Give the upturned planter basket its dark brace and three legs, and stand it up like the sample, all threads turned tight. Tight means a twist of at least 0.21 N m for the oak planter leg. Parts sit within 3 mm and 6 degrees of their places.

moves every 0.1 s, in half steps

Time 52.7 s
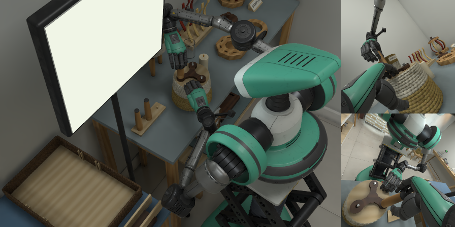C551 R502813571500600500538500408036t515521624i521572625m504572625r488573622l472574609e563769557 L520847554483566574523575438078t515500624i521407625m505407626r487406621l472405607e498841426

Li500501501
hold
hold
R502500501t500504500i500495500m500495500r500494500l501495500
R503500503500502500500t500510500i500490500m500490500r500489500l501489500 Li501502500
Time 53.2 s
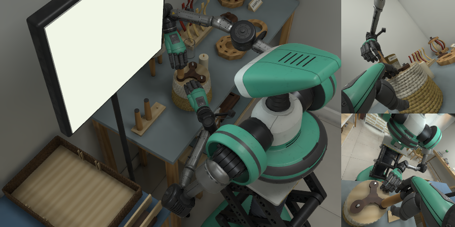C551 R502813571500600500538500408036t515521624i521572625m504572625r488573622l472574609e563769557 L520847554483566574523575438078t515500624i520407626m504407625r487406621l472405607e498841426

Rt500511500i500490500m500489500r500489500
Rt500504500i499498500m500499500r500495500l500495500 Li501501500
R499500502500502500500t501513496i499493497m500498498r500497500l500497500
R499502502500506500500t503526490i499486495m500495497
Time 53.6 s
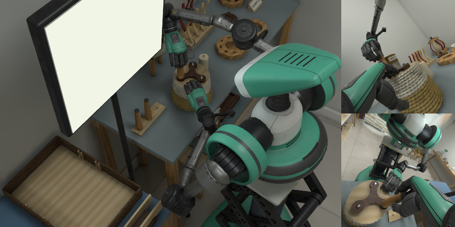C551 R503813571500600500537500407020t515529624i521564626m504564625r488562622l473564609e563768558 L520847554483566574523575438078t515500624i521407625m504407625r487406621l472405607e498841426

R500502500500518500500t503529488i499484494m500493497e517486517 Li500501500
R498500499500532500500t502520492i499487496m500495498 Lm499513499e496498499
R500500497500558500500t503523491i499485495m501494498e564468549 Le493502502
R500500500498582499500t504524490i499484494m501493497
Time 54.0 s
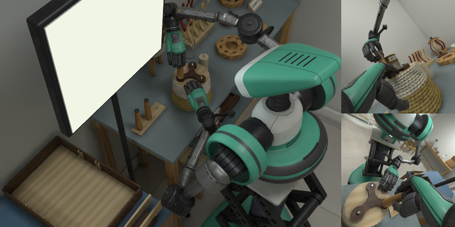C551 R503814571500600501520500402016t515532623i521564625m504563624r487561622l473562609e571765565 L520847554483565574523575438078t515500624i521407625m504407625r487406621l472405607e497840426

R500500500499592502500t504528487i499482493m501492497 Li500501500
R500500500499594502500t505529487
R500500500500594500500e594452525
R497502500500594500500i500481493e585456514 Li499501500
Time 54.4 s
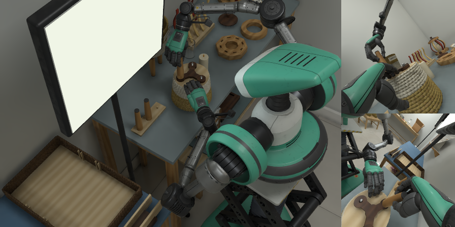C551 R503813571501600500446501416016t515533623i521564625m504563624r487561622l473562609e592755574 L520847554483566574523575438078t515500624i521407625m503407625r487406621l472405607e497840426

R497502500500594500500e580462508
R497502500500592500500e565460497
R496502499502592501500
R496502499500586500500t504531486i497479492m500489496r500497500l500497500
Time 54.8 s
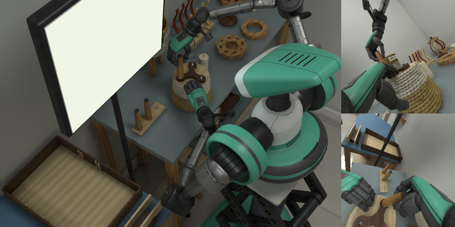C551 R503813571500600500405500470015t515533623i523563625m504563624r487561622l473562609e605744572 L520847554483566573523575438078t515500624i520407625m503407625r487406621l472405607e497840426

R497500500500554500500 Lm501513500
hold
R497502503501504498500 Li501501501
Lm501514500
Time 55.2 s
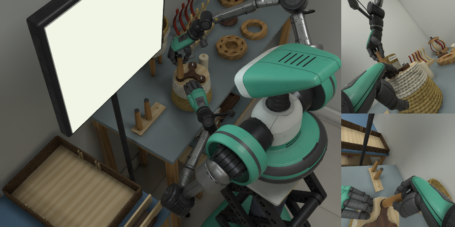C551 R503813570500600500400500494015t514533623i521563625m504563624r488558622l473559609e605736566 L520847554483566573523575438078t515500624i521406625m504406625r487406621l472405607e497840426

hold
Rt505530487i499480493m501490497
Rt504523491i500485495m501493497
R496502502500498500500t501508498i500495499m500498499
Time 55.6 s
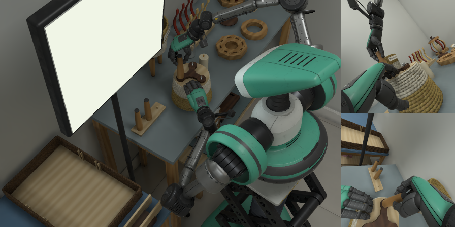C551 R503813570500600500400500494015t514532623i521563625m504562625r488558622l473559609e605736566 L520847554483566573523575438078t515500624i521406626m504406626r487406621l472405607e497840426

R494502500500494500500t500499500i500501500m500501500r500501500l500501500 Lm500514499
R496502499500480500500i499502500m500502500r500502500l500502500 Li500502499
R497502500500464500500t500500499i500503500m500503500r500503500l500503500
R499502502500434500500t500500499i500503500m500503500r500503500l500503500 Li499501499
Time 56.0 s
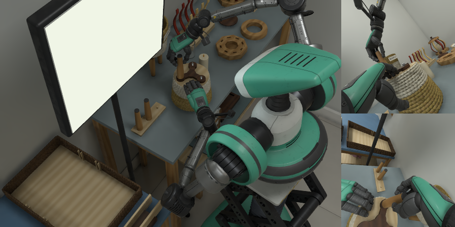C551 R502813570500600501403501474021t515528623i521565625m504565624r487560622l473562609e605741570 L520847554483566574523575438078t515500624i521407625m504407625r487406621l472405607e497840426

R499500504500406500500t500495500i500506500m500506500r500507500l500507500 Li499501500
R499500507497394500500t499492500i500506500m500506500r500513500l500510500
R499500504497392500500t500491501m500505501r500510500l500510500
R500500500499390502500t500496501r500506500l500507500
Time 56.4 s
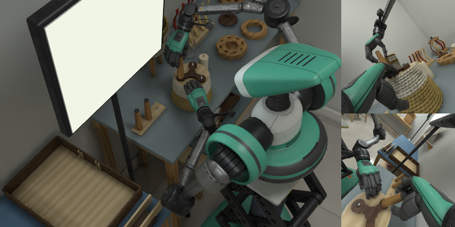C551 R502813571500600501450501414036t514520624i521572625m503571625r487572622l472573609e595758576 L520847554483566574523575438078t515500624i521407625m504407625r487406621l472405607e497840426

R500500500499390502500i500501500 Li500501501
R500500500498390499500
R498500499498396499500
R497498497498422499500 Li500501500
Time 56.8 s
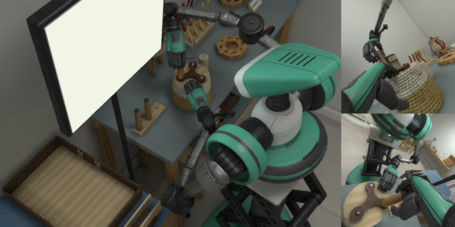C551 R502814571500600499524499403036t515520624i521572625m503572626r487573622l472575609e571767565 L520847554483566574523575438078t515500624i521407626m505407625r487406621l472405607e497840426

R500498497501452498500e439508445
R501498498501476498500
hold
Li500501500
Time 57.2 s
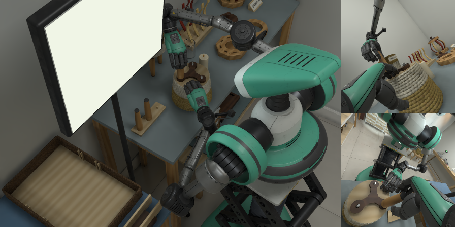C551 R503813571500600500538500408036t515520624i521572625m503572626r487573622l472575609e562769557 L520847554483566574523575438078t515500624i521407625m504407625r487406621l472405607e497840426

hold
Rt500503500i500498500m501497500r500496500l500498500
Rt500509500i500492500m501491500r500491500l500492500
R502500501500502500500t500507500i500493500m500495500r500494500l500494500
Rt501510498i500495499m500497499r500495499l500494500
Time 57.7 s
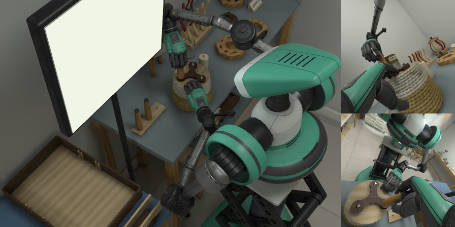C551 R503813571500600500538500407023t515528624i521566625m504566626r487566622l472568609e563768557 L520847554483566574523575438078t515500624i521407625m504407625r487406621l472405607e497840426

Rt500501500i500498500m500497500r500497499l500498500 Lm499513498
R499500502500502500500t500498500i500496500m500495500r500496500l500495500
R499500502500506500500i500501500
R499500502500518500500t501513496i500494498m500498498r500498500 Lm499513499
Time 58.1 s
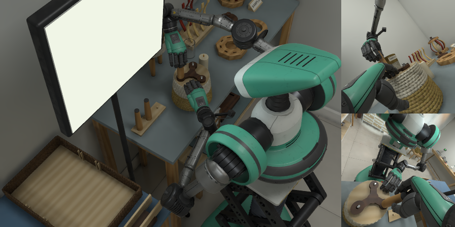C551 R503813571500600500534500406021t515527624i521565625m504562626r487562622l472563609e564768558 L520847554483566574523575438078t515500624i521407625m504406625r487406621l472405607e497840426

R499502502500534500500t503527491i500488496m500495497
R500500500500558500500t504535485i499482494m500492496r500499500
R501500498500580500500t505532486e591460559
R501500498499590502500t505532486i499480493m501489496r500498500l500498500 Lm500513500
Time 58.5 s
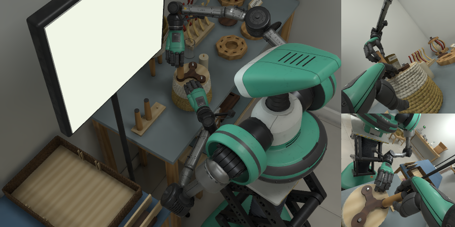C551 R503814571501600501495501400015t514533623i521564625m503563625r487561622l472563609e577762568 L520847554483566574523575438078t515500624i521407625m503407625r487406621l472405607e497840426

R500500497499594502500i499479492r500498500
R500500497500594500500
R498502499500594500500t506531486i498481493
R498502499500594500500t505529487i499482493m500490496e574458505
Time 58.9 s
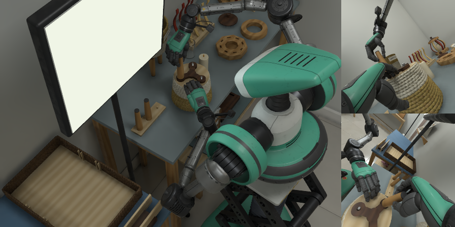C551 R503813571501600500426501433015t514533623i521564625m504562625r487559622l472561609e597753575 L520847554483566574523575438078t515500624i521407625m504407625r487406621l472405607e497840426

R497502500500592500500t505527489i499483494m500491497e561458496
R496502499500592500500t505526489 Lm500513500
R496502499500586500500t505526490m501492497
R496502499500554500500t504525490i500484495m501493497
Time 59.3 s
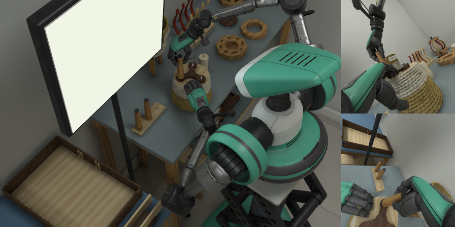C551 R503813571501600500401501485015t515532623i521564625m503562625r487559622l472561609e605740569 L520847554483566574523575438078t515500624i521407625m503407625r487406621l472405607e497840426

R496502502500520500500t504524491i500485495
Rt504523491 Lm501512500
Rt504522492i499486495m501494497
R497502500t503517495i499490497m500495498 Li501500501
R496502499500498500500t501506498i499496499m500498499
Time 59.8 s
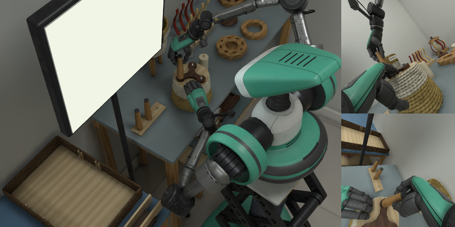C551 R502813571500600500400500494016t515532624i522563625m504562625r487559622l472561609e605736567 L520847554483565574523575438078t515500624i521406625m504407625r487406621l472405607e498840426

R495502496500494500500t500499500i500501500m500501500r500501500l500501500
R497502497500482500500i500502500r500502500l500502500 Li500501500
R496502499500464500500t501499500i500502500m500502500r500503500l500503500
R499502502500434500500t501499500i500503500m500502500r500503500l500503500
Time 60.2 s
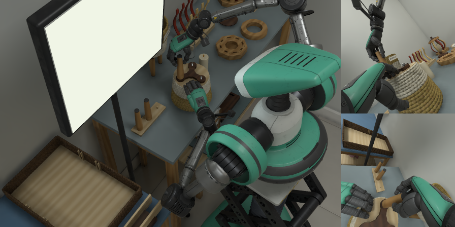C551 R502813570500600500401500484020t514529624i522565625m504563625r487560622l472562609e605742570 L520847554483565574523575439078t515500624i522406626m504407625r487406621l472405607e498840426

R499502504500406500500t501496499i500506500m500506500r500507500l500507500
R500502506500394500500t500492500i500507500m500508500r500510500l500510500 Li499502499m501512500
R499500504497392500500t500492500i500505500r500510500l500510500
R499498502497390500500t500496500
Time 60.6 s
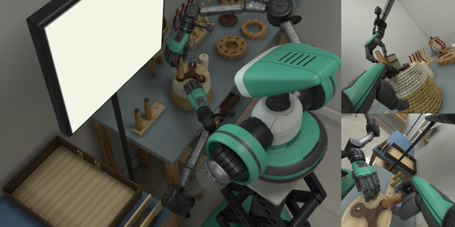C551 R502814571500600501433501425033t515523624i522571625m504570625r487569622l472571610e595758576 L520847554483566573523575438078t515500624i521407625m504406625r487406621l472405607e498840426

R500500500499390502500
R500500500500390500500t500501500
R499500502501396498500 Li500501501m500513500
R498500499500424497500i499500500
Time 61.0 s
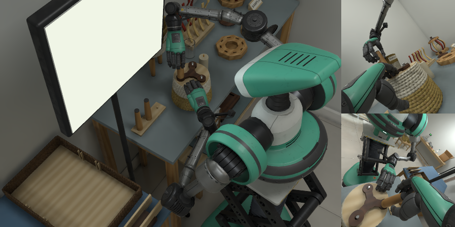C551 R503814571499600500517500402036t515521624i522573625m504572625r487573622l472575609e571767565 L520847554483566573523575438078t515500624i521406625m505406625r487406621l472405607e497840426

R498498496500454497500
R501498498501478498500
Li499502500m499514499
hold
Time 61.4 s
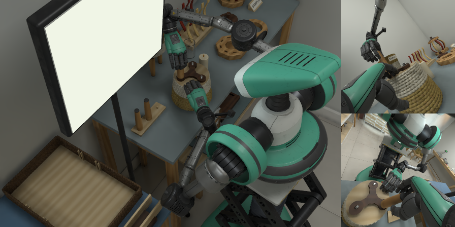C551 R503813571500600500538499407036t515521624i521573625m504572625r487573622l472575609e563770558 L520847554483566573523575438079t515500624i521406625m505406626r487406621l472405607e497840426

R497500500500500500500 Lm499514499
R497500500 Lm499514499
hold
hold
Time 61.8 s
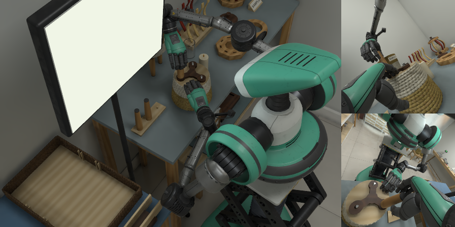C551 R502814571500600500538499408036t515521624i521573625m504572625r487573622l472575609e563770557 L520847554483566573523575438078t515500624i520406625m504406626r487406621l472405607e497840426

Li500502501m499515499
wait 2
Li501503500
Lm499515498
hold
Rt500499500r500499500
R502500501t500505500i500495500m500494500r500494500l500494500e498492499
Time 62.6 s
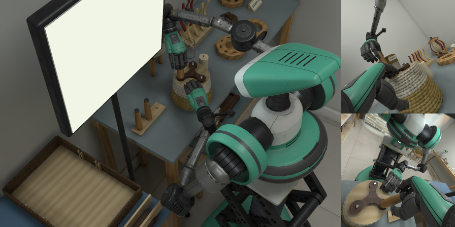C551 R502814571500600500538500407036t515521624i521573625m504572625r487573622l472575609e563770558 L520847554483566574523575438078t515500624i521407626m504407625r487406621l472405607e497840426

R500500506t500511500i500489500m500489500r500488500l500489500e494492492
R500498506i500489500m500490500l500489500e495494493
R500500503500502500500t500505500i500495500m500495500r500494500l501494500e497496500 Li500501500m500514499
R499498502t500499500i500499500m501500500r500496500l501496500e502496501
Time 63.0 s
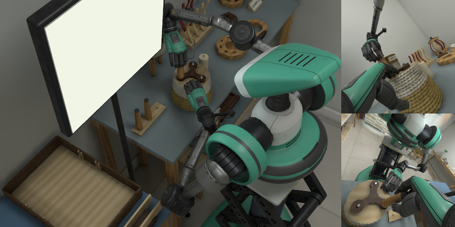C551 R503813572500600500537500407019t515529624i521564626m504563625r487562622l472564610e562768557 L520847554483566574523575438078t515500624i521407625m504407625r487406621l472405607e497840426

R500500500500502500500t501513496i500492497m500497498r500497500l500496500
R499500502500512500500t503527490i500484495m500493497
R499498502500526500500t504534484i499481492m500491496
R500500500500548500500t504532485i499481492
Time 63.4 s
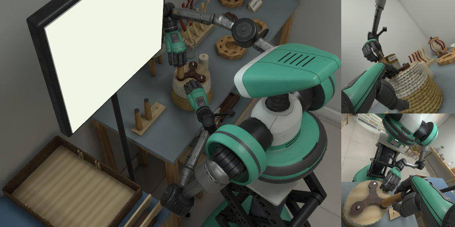C551 R503814572500600500528500404015t514532623i522564625m504562625r487559622l472560610e565766560 L520847554483566574523575438078t515500624i521407625m504407625r487406621l472405607e497840426

R501500498500574500500t505533485i498478491m501489496r500498500l500498500
R501498498500588500500t505532486
R500500497500592500500t505531486i498478492r500498500
R498500499500594500500t505529487i500479492m501490496 Lm500514500
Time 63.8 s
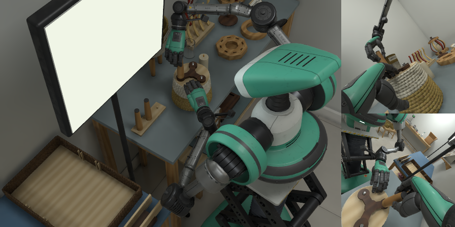C551 R503814572501600500477500403015t514532623i520564625m504562625r487557622l472559610e585758571 L520847554483566574523575438078t515500624i521407625m503407625r487406621l472405607e497840426

R498500499500594500500t504526489i500482494m501491497
R498502499500592500500t503521492i500485495m501493497e585466514 Lm501514500
R498502499500592500500t503520493m500493498e573476510
R496502499500592500500m500494498
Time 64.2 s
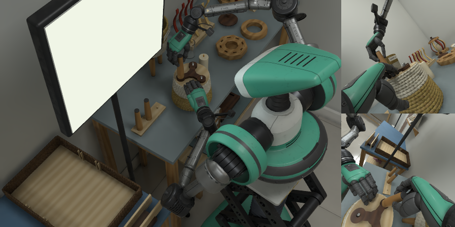C551 R503814571501600500419501441015t515532623i522563625m504561625r487557622l472558610e602750575 L520847554483565574523575438077t515500624i521407625m504407625r487406621l472405607e497840426

R494502498500592500500t503519494i498487496
R496502499502570501500t503518494m501495498 Lm501513500
R496502502502532501500t504518494i499489496
R497502503m501496498
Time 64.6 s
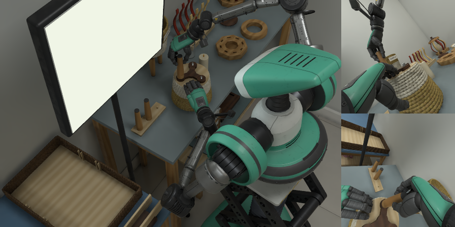C551 R502814571500600499400500494016t514530624i521563625m504561625r487556622l472558610e605737567 L520847554483565574523575439077t515500624i521407625m504407625r487406621l472405607e497841426

R499502504501500498500
Rt504519493m500495498 Li500501500
R497500500501498498500t502509498i499494499m500497500 Li500501500
R497500497500496500500t500499500i499500500m500500501 Li501500500m500512499
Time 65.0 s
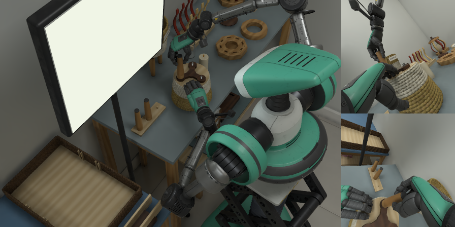C551 R502814571500600500400500494016t515531624i522563625m504561625r487556622l472558610e605737567 L520847554483565574523575439077t515500624i521407625m504407625r487406621l472405607e497841426

R497502497500488500500t500499500i500501500m500501500r500501500l500501500 Li500500501
R498502499500474500500t500499500i500502500m500502500r500502500l500502500 Li499500500
R500502500500446500500t500499500i500502500m500503499r500503500l500503500 Li499500500
R500502503500416500500t500498500i500504500m500504500r500504500l500504500
